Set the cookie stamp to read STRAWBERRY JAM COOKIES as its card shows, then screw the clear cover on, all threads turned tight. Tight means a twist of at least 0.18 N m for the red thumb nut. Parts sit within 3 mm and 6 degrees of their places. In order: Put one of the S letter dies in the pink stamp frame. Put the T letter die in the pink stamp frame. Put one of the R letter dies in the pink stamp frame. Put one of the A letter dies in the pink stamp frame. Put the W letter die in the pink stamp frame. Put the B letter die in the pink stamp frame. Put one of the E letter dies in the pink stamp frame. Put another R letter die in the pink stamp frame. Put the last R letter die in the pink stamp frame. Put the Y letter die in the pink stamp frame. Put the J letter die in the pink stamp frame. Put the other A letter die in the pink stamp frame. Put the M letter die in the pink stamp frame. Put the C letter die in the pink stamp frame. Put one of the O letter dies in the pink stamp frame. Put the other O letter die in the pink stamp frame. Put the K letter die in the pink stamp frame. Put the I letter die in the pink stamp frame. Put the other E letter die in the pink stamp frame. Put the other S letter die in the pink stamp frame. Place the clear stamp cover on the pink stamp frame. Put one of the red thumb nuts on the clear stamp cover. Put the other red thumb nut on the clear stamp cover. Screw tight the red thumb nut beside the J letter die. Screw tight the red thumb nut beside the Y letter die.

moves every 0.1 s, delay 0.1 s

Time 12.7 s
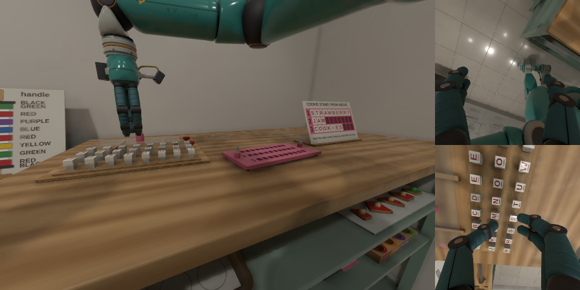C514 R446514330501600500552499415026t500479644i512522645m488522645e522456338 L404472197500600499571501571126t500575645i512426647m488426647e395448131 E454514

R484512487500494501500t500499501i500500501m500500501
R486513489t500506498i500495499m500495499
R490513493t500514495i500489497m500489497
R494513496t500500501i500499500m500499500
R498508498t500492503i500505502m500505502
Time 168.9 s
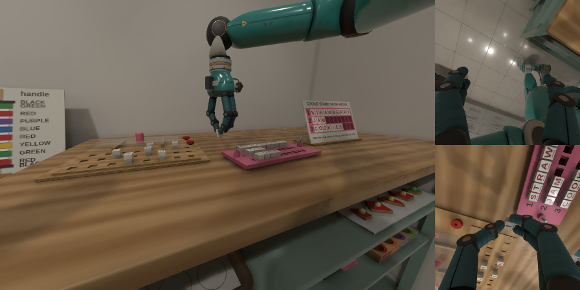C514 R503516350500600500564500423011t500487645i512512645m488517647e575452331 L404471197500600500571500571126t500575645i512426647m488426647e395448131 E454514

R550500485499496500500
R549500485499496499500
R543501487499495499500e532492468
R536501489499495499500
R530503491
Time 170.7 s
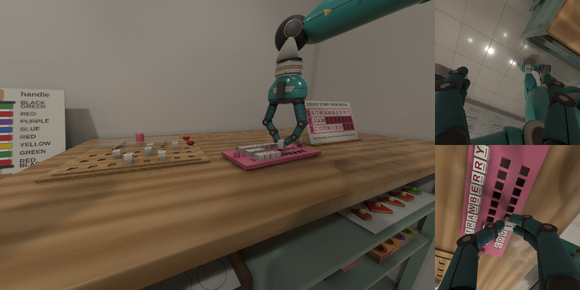C514 R541521338501600497572497431011t500487645i512512645m488517647e603443304 L404472197500600500571501571126t500575645i512426647m488426647e395448131 E454514

R499506501
R500505500
R501505500
R501505500
R500505500
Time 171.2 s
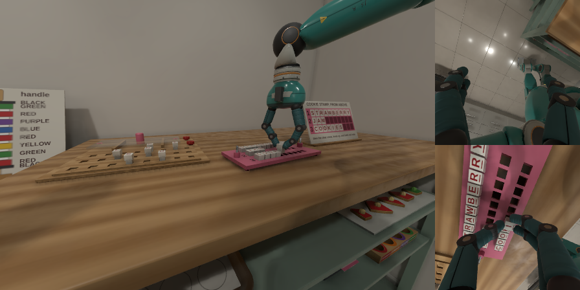C514 R541524338501600496572496430011t500487645i512512645m488517647e602443305 L404472197500600500571501571126t500575645i512426647m488426647e395448131 E454514

R500505500
R500506500
R500506500
R500505500
R500504500
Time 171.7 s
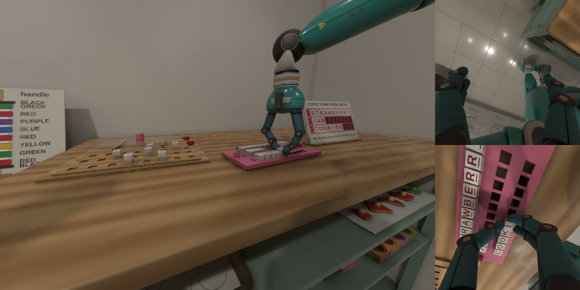C514 R541527338501600496572496430011t500487645i512512645m488517647e601443306 L404472197500600500571501571126t500575645i512426647m488426647e395448131 E454514

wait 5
Ri500499500m500493498
hold
hold
Rt500502500m500497499
Rt500501500i500501500m500501500
Rt500499500i500502500m500502500
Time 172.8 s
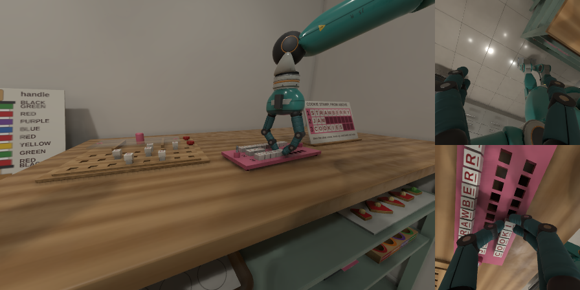C514 R541527338501600496572496430010t500486645i512511645m488516647e601443306 L404472197500600500571501571126t500575645i512426647m488426647e395448131 E454514

Rt500497499i500504500m500503500
Ri500504500m500503500
Rm500502500
Rt500497501i500503501m500499500
Ri500503501
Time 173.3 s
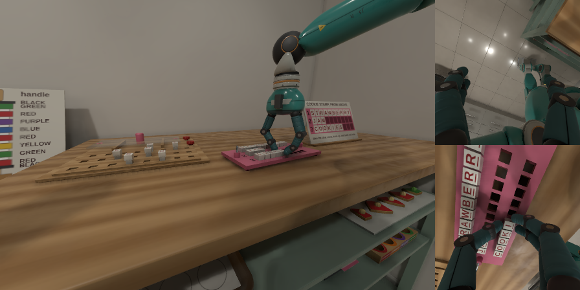C514 R541527338501600496572496430018t500483645i512515645m488520647e601443306 L404472197500600500571501571126t500575645i512426647m488426647e395448131 E454514

hold
R500499500t500499500
R499493500
R498484500
R487479503500501500500t500498500i500503501m500501500
R468481508
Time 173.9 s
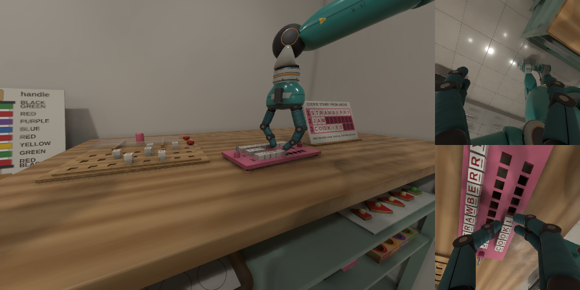C514 R540523338501600496571496430020t500481646i512518646m488519647e602443306 L404472197500600500571501571126t500575645i512426647m488426647e395448131 E454514

R453487511500502500500i500502500
R447494512500504500500
R446498513501505500500
R445499513502505501500
R445500513502504501500
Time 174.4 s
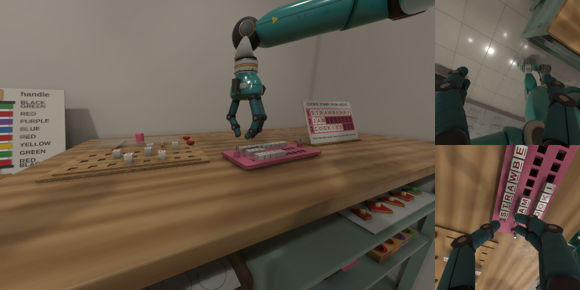C514 R514518345501600497567497426024t500479646i512520646m488520647e586448323 L404472197500600500571501571126t500575645i512426647m488426647e395448131 E454514

R445500512501504500500e452510526
R445500512501504500500
R446499513501503501500
R450500512501504501500
R456501510502504501500
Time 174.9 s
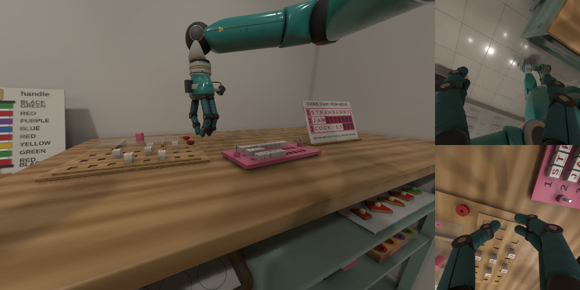C514 R484518352501600498561498421024t500479646i512520646m488520647e560454337 L404471197500600500571501571126t500575645i512426647m488426647e395448131 E454514

R463502508502504501500
R470503507
R478506506
R485511504
R492511502
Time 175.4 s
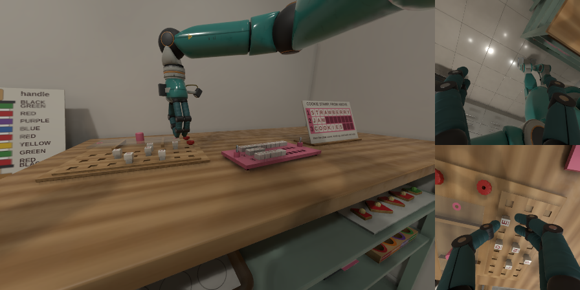C514 R467520356500600500558500418024t500479646i512520646m488520647e541458340 L404471197500600500571501571126t500575645i512426647m488426647e395448131 E454514

hold
hold
R500500500
hold
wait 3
R500504500
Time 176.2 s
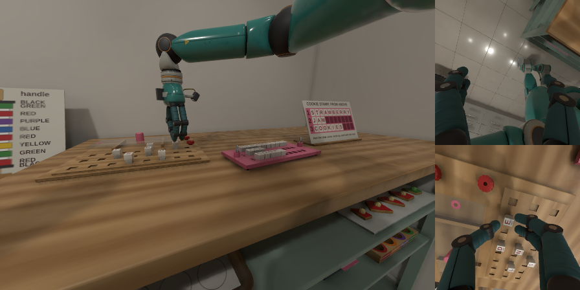C514 R466522357500600500558500418024t500479646i512520646m488520647e539460341 L404471197500600500571501571126t500575645i512426647m488426647e395448131 E454514

R500507500
R500509500
R500508500t500505500i500496500m500496500
R500506500t500506500i500495500m500495500
R500503500t500506500m500495500
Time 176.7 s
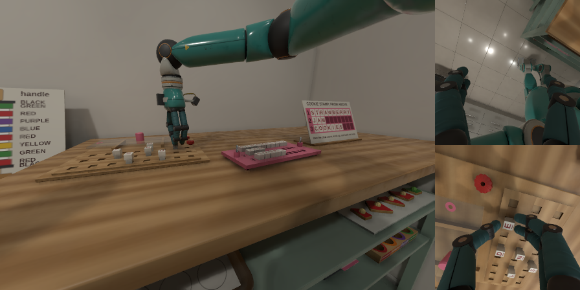C514 R466525357500600500558500418022t500480646i512519646m488519647e539461341 L404471197500600500571501571126t500575645i512426647m488426647e395448131 E454514

Rt500501500i500499500m500499500
R500499500t500504498i500498499m500497499
R501491500t500505498i500497499m500495498
R504481499
R517476496i500497499
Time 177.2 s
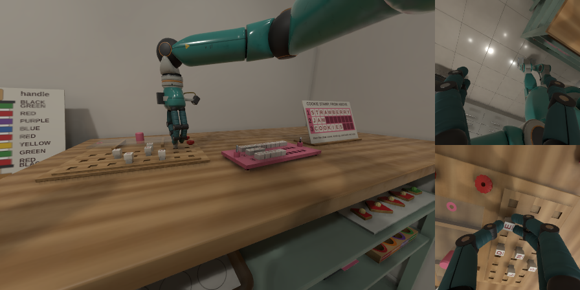C514 R466523357500600500558500418012t500485645i512514646m488516647e539461341 L404471197500600500571501571126t500575645i512426647m488426647e395448131 E454514

R533477493500499500500m500494498
R545485492500497500500t500504499i500499500
R550495491499495499500
R551499490499495499500e549488487
R551500489499496499500
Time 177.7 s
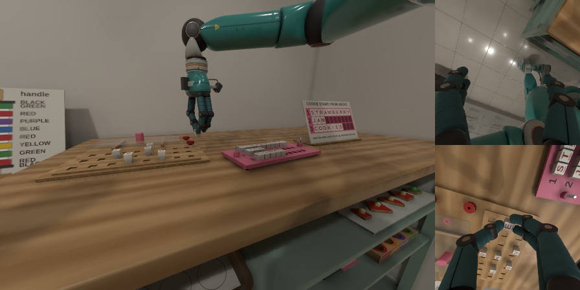C514 R484516353500600500561500421011t500486645i512512645m488516647e557455338 L404471197500600500571500571126t500575645i512426647m488426647e395448131 E454514

R552500490499496499500
R552500490499496499500
R552500490499497500500
R552501490499497500500
R552500490499496499500
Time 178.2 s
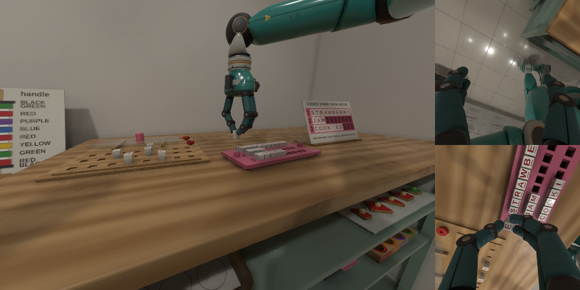C514 R515516346500600499567499426011t500486645i512512645m488516647e583449326 L404472197500600500571500571126t500575645i512426647m488426647e395448131 E454514

R550500490499496499500
R543501492499496499500e529493468
R535501493499496500500
R529503494
R525506495
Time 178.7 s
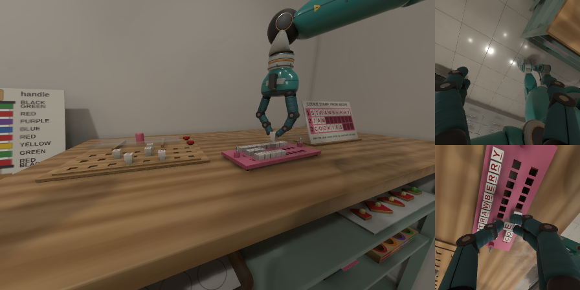C514 R537516341500600498572498431011t500486645i512512645m488516647e601444307 L404472197500600500571500571126t500575645i512426647m488426647e395448131 E454514

R517509497500500499500
R510511499
R504508500
hold
hold
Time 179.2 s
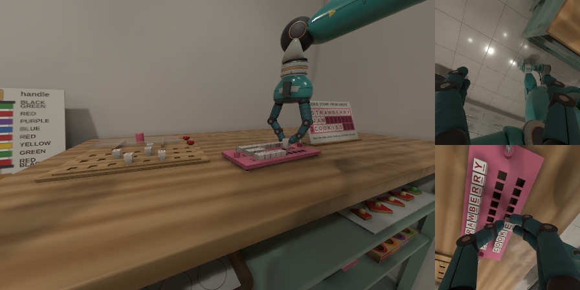C514 R545520340501600498572497431011t500486645i512512645m488516647e604442301 L404472197500600500571501571126t500575645i512426647m488426647e395448131 E454514

hold
hold
R500500500
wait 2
R500501500
R500503500
R499505501499499500500
R499505501
R500505500
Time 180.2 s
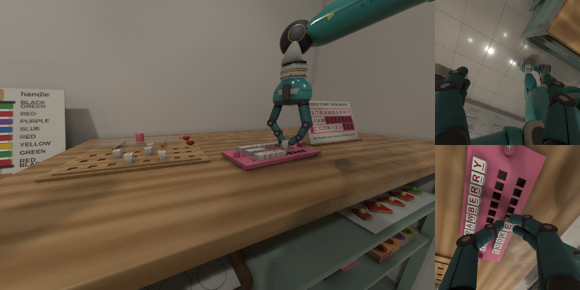C514 R545522340501600497573497431011t500486645i512512645m488516647e604442302 L404472197500600500571501571126t500575645i512426647m488426647e395448131 E454514

R501505500
R500506500
R500506500
R500505500
R500505500
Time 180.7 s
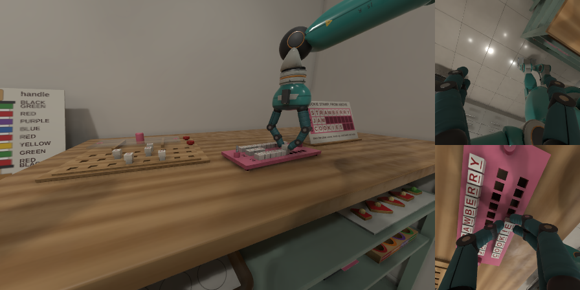C514 R545525340501600497573497432011t500486645i512512645m488516647e604442303 L404472197500600500571501571126t500575645i512426647m488426647e395448131 E454514

R500505500
R500505500
R500504500
hold
hold
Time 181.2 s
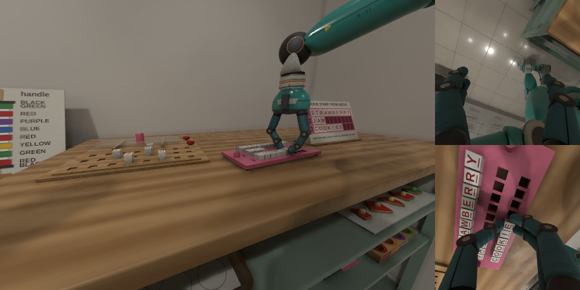C514 R545527340501600497573497432011t500486645i512512645m488516647e603442303 L404472197500600500571501571126t500575645i512426647m488426647e395448131 E454514

hold
Rt500502499m500496499
Rt500500499m500499500
Rt500498500i500502500m500502500
Rt500497500i500503500m500503500
Rt500497500i500504500m500503500
hold
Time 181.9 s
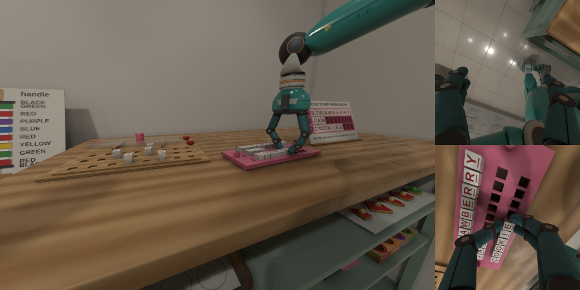C514 R545527340501600497573497432015t500484645i512513645m488518647e603442304 L404472197500600500571501571126t500575645i512426647m488426647e395448131 E454514

Rt500498500i500503501m500500499
Rm500499500
Ri500502501
hold
R499494500
R498484499i500501500
R487479498t500498500i500502500m500502499e500504503
